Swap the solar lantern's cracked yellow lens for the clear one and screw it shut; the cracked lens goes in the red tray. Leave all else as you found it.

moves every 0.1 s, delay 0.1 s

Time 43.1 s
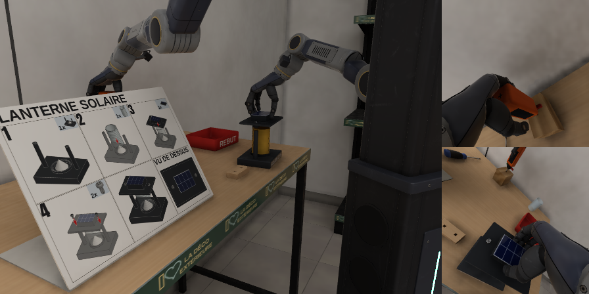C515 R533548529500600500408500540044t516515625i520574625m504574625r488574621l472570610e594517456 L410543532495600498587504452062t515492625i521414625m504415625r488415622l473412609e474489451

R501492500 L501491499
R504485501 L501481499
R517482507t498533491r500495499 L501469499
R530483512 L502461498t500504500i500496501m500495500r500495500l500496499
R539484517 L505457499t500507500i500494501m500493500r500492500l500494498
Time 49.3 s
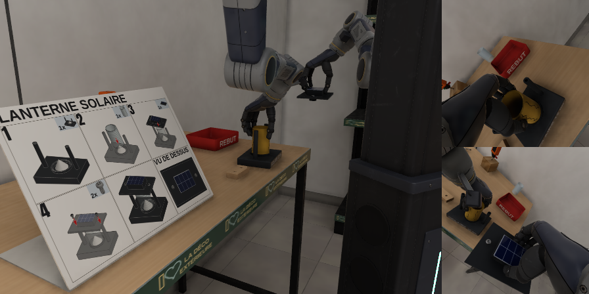C515 R581530550500600500408500540044t515515624i520574625m504574625r488574621l472570610e599511474 L533563529500600500562500422051t515487624i521421625m504422625r488427622l472425609e514507436

L499466498
L500462498500501500500
L500461498
L499461499
L499463499
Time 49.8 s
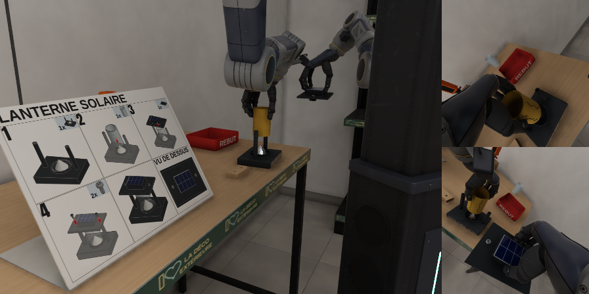C515 R581530550500600500408500540044t515515624i520574625m504574625r488574621l472570610e599511474 L533545528500600500561500421050t515487624i521421625m504422625r488429622l472427609e514507437

L500472499
L500481499
L500490498
hold
hold
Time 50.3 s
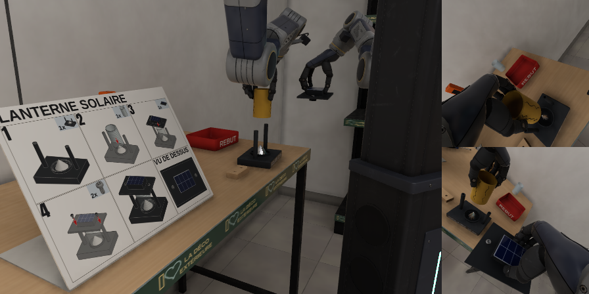C515 R581530550500600500408500540044t515515624i520574625m504574625r488574621l472570610e599511474 L533532529500600500561500421050t515487624i521421625m504422625r488429622l472427609e515505440

hold
B502499500
B508497501
B518493503
B527489505
B535485506
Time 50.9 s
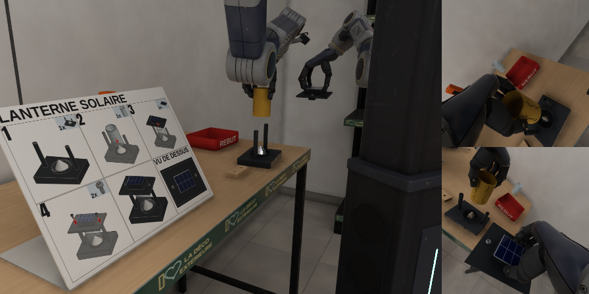C515 R580530553500600500408500540044t515515624i520574625m504574625r488574621l472570610e598510479 L533532531500600500562500421050t515487624i521421625m504422625r488429622l472427609e515505443

B541483507
B547481508
B550480509
B552479510
B552479510
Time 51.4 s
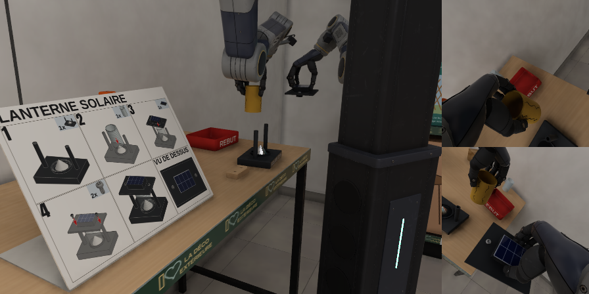C515 R575531580500600500407500537044t515515624i520574625m504574625r488574621l472570610e595510505 L528533557500600500564500423050t515487624i521421625m504422625r488429622l472427609e513505467

B550479509
B547480508
B542483507
B536486507
B528488505
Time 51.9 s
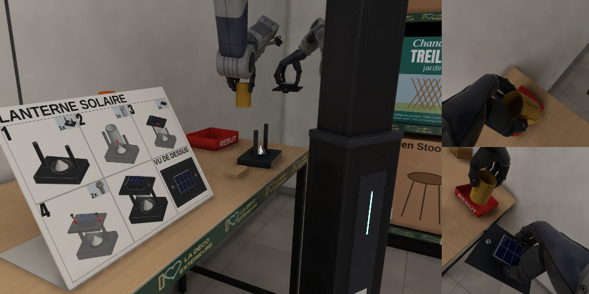C515 R568531609500600499406500534044t515515624i520574625m504574625r488574621l472570610e591511534 L522533584500600500566500425050t515487624i521421625m504422625r488429622l472427609e510505494

B519491504
B510496502
hold
hold
hold
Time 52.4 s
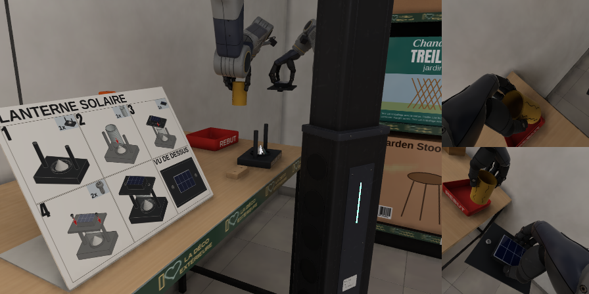C515 R565531619500600499406500533044t515515624i520574625m504574625r488574621l472570610e589511544 L519533593500600500567500426050t515487624i521421625m504422625r488429622l472427609e508505503

hold
hold
L494504498500503500500
L487507493500506500500
L477513487501510500500
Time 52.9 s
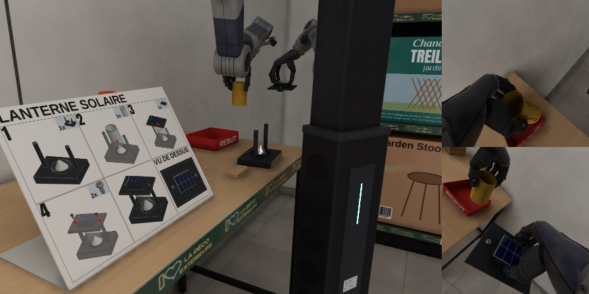C515 R565531619500600500406500533044t515515624i520574625m504574625r488574621l472570610e589510544 L518533593500600500566500425050t515487624i521421625m504422625r488429622l472427609e508505502

L468519483501514500500
L462523481500516500500
L461524483500517500500
R500499499 L464527485501516499500
L469528486501514500500
